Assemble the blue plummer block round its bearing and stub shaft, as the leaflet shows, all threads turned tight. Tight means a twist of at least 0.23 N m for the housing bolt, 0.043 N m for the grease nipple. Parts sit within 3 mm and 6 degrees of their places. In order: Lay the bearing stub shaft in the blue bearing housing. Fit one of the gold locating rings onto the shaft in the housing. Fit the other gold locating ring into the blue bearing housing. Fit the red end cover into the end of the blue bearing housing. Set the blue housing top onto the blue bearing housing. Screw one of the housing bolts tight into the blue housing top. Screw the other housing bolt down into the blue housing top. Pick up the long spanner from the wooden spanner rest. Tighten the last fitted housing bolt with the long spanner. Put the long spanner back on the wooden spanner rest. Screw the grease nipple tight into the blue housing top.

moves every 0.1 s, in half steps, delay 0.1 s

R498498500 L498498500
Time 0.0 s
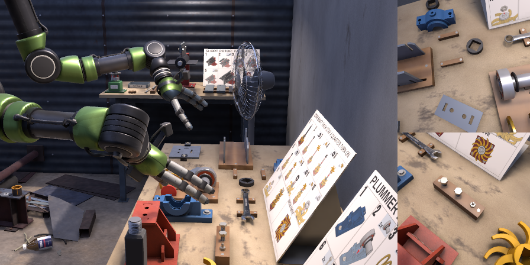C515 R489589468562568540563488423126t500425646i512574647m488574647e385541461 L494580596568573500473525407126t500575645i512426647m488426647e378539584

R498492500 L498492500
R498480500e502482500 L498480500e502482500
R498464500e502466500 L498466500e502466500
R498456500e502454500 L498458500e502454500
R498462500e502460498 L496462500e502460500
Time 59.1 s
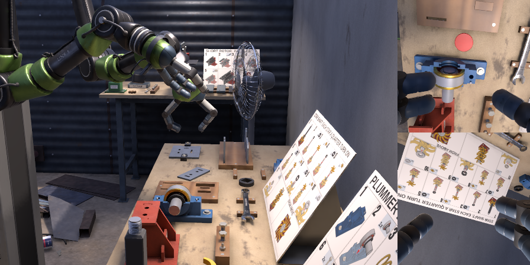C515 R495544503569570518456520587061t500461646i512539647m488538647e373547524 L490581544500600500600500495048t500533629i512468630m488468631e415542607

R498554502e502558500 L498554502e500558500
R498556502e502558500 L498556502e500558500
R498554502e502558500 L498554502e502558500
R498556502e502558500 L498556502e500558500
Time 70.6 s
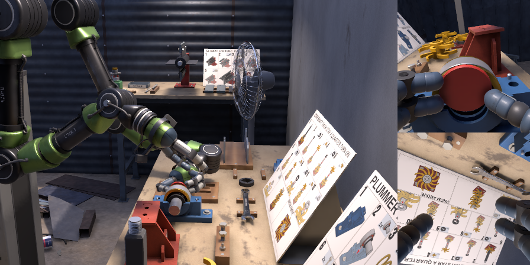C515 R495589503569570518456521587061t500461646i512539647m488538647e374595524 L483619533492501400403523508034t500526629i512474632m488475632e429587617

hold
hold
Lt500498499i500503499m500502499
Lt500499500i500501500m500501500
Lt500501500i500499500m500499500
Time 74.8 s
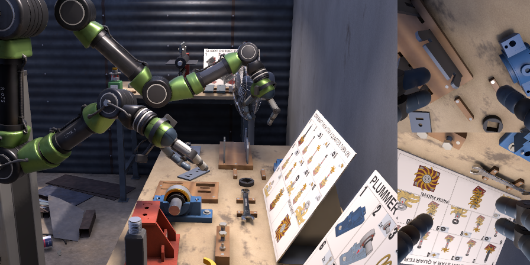C515 R495589503569570518456521587061t500461646i512539647m488538647e374595524 L553595637497599510577509437060t500539637i512462639m488462639e459568636

L598546613487414491500
L583544598489426489500
L564538578491442489500
L538526547493462490500
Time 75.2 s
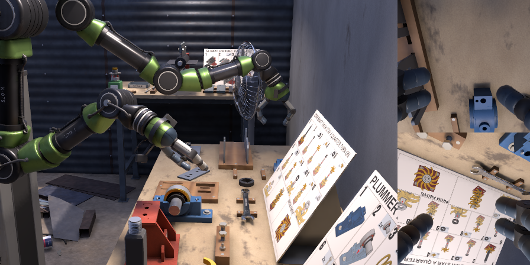C515 R495589503569570518456521587061t500461646i512539647m488538647e374595524 L568601653497600502597504476060t500539637i512462639m488462639e467558643

L518514525
hold
hold
hold
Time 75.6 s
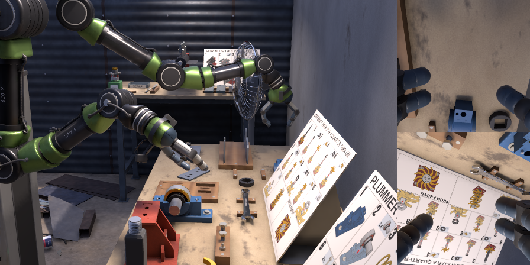C515 R495589503569570518456521587061t500461646i512539647m488538647e374595524 L572604658500600499599500489060t500539637i512462639m488462639e469555645

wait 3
L498498498
L498498496
hold
hold
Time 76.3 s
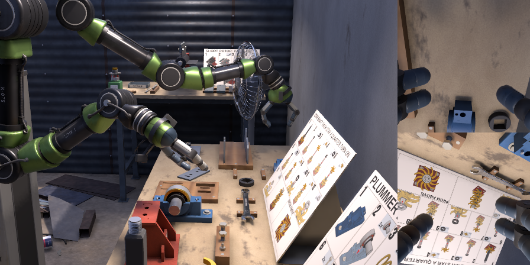C515 R495589503569570518456521587061t500461646i512539647m488538647e374595524 L572604658500600499599500489060t500539637i512462639m488462639e469555645

hold
hold
B500496500
B500486500
L498496498 B499471500
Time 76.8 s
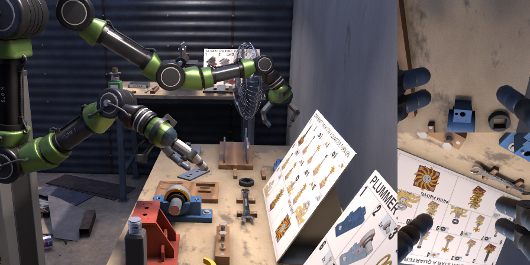C515 R495589503569570518456521587061t500461646i512539647m488538647e374595524 L572604657500600499599500488060t500539637i512462639m488462639e469555644

L497494492502500500500 B499456500
B498445499
B498440499
B498440499
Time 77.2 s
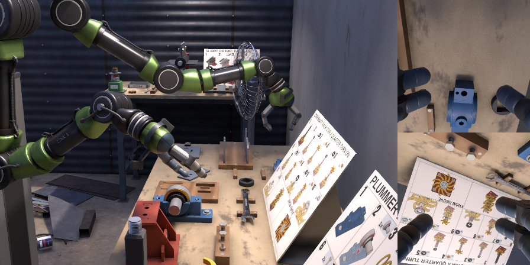C515 R493589487569570518456521587061t500461646i512539647m488538647e373595508 L571604641500600499599500488060t500539637i512462639m488462639e468555628

B499446500
B499456500
B499470500
B499486499
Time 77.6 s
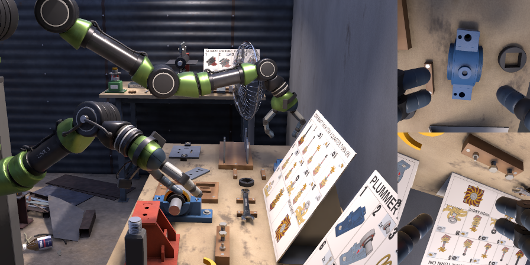C515 R491589463569570518456520588061t500461646i512539647m488538647e371595486 L569604618500600500599500488060t500539637i512462639m488462639e466555606

hold
hold
L498500504
hold
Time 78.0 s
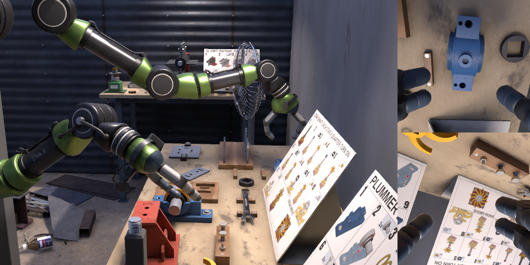C515 R491589461569570518456521588061t500461646i512539647m488538647e370595482 L568604615500600500599500488060t500539637i512462639m488462639e466555603

hold
hold
hold
hold
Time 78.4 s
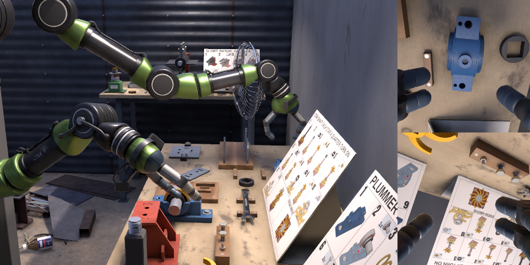C515 R491589460569570518456521588061t500461646i512539647m488538647e370595482 L569604614500600500599500488060t500539637i512462639m488462639e466555603

hold
hold
hold
hold
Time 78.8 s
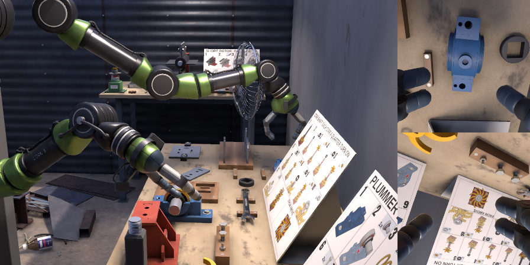C515 R491589461569570518456521588061t500461646i512539647m488538647e370595482 L569604615500600500599500488060t500539637i512462639m488462639e466555603

Lt500501501i500499501m500498501
Lt500509506i500491505m500491505
Lt500522509i500484508m500483508
Lt500528508i500470507m500470507
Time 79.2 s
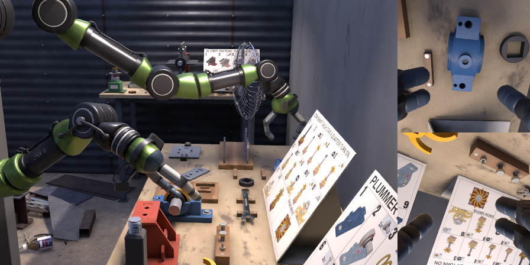C515 R491589461569570518456521588061t500461646i512539647m488538647e370595482 L569604615500600500599500488065t500542639i512459640m488459641e466555603

Lt500523503i500473503m500473503
Lt500514500
Lt500508499m500494499
Lt500504499
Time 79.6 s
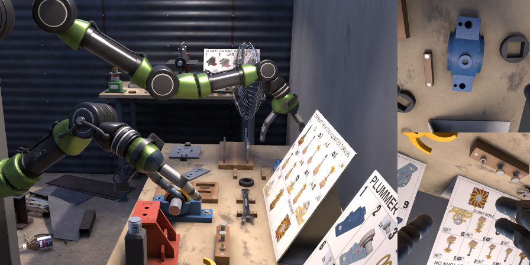C515 R491589461569570518456521588061t500461646i512539647m488538647e370595482 L569604615500600500599500488126t500571647i512427647m488427647e466555603

hold
L498502500t500493500i500508500m500507500
L498508498t500488500i500512500m500512500
L498514498i500511500
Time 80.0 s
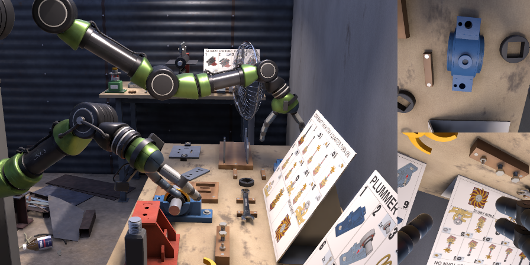C515 R491589461569570518456521588061t500461646i512539647m488538647e370595482 L569604615500600500599500488123t500571646i512431647m488431647e466555603

L498518498t500490499i500510499m500510499
L496522498t500490499i500511499m500510499
L498524498t500489500i500511500m500511500
L496526498t500498500i500502500m500502500
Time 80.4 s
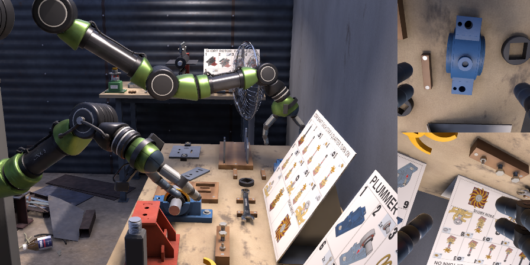C515 R491589461569570518456521588061t500461646i512539647m488538647e370595482 L569607615500600500599500488095t500557645i512445646m488445647e466555602

L498528498t500486501i500511501m500511501
L498528498t500496500i500504500m500504500
L498528498t500487500i500510500m500510500
L498524498t500502499i500499499m500500499
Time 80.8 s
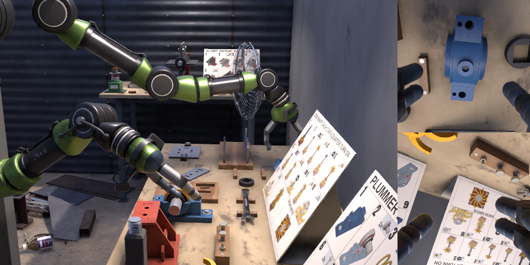C515 R491589461569570518456521588061t500461646i512539647m488538647e370595482 L569612614500600500599500488077t500547646i512453647m488453647e465555602

L498520498i500498500
L496518498m500497500
L498518498t500502500
L496516498
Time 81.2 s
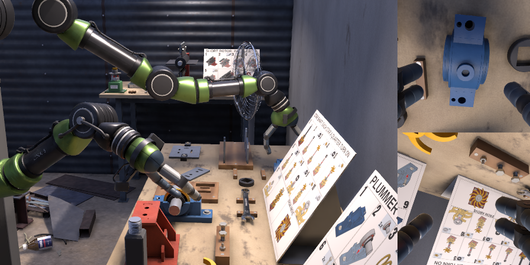C515 R491589461569570518456521588061t500461646i512539647m488538647e370595482 L569616614500600500599500488079t500549645i512452647m488453647e465555602

hold
hold
hold
L498498500
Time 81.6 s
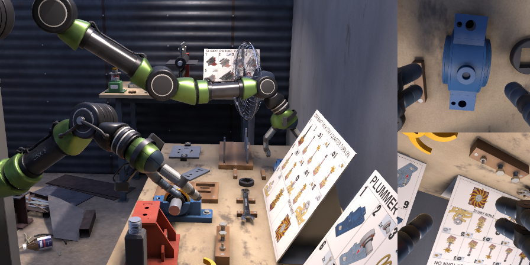C515 R491589461569570518456521588061t500461646i512539647m488538647e370595482 L568618614500600500599500488080t500549646i512452647m488452647e465555602

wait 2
L498516500502500500500
L500532500502498500500
L500544500
L500546500
